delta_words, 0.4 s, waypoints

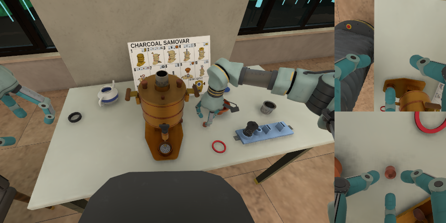R 179 519 431, -1 100 0, -92 0 -39, 38, tips 0 -27 147, 23 13 147, -23 14 146. L -313 262 204, 0 100 0, -73 0 68, 68, tips 0 42 146, 36 -21 146, -36 -21 147. Base. Camera 571, 0 74 67, 100 0 0

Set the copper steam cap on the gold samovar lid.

R down 34 tipaway 0 close 8t500506500i495497500m504498500 L right 0 tipaway 0 close 1t500500500i500500500m499500500 B500500500
